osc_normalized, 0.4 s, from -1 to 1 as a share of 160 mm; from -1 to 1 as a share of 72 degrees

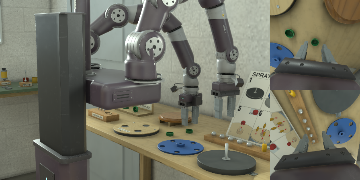R 399 -239 128, 1 0 -100, -99 14 -1, 48. L 436 -23 49, -1 0 -100, 100 0 -1, 48. Base. Camera -671 -1127 447, 59 79 -17, 80 -59 1

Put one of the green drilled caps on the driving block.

[0.000, 0.000, 0.000, 0.000, 0.000, 0.000, -0.02, -0.005, 0.011, -0.118, 0.000, 0.000, 0.000, -0.02, 0.000, 0.000, 0.000]
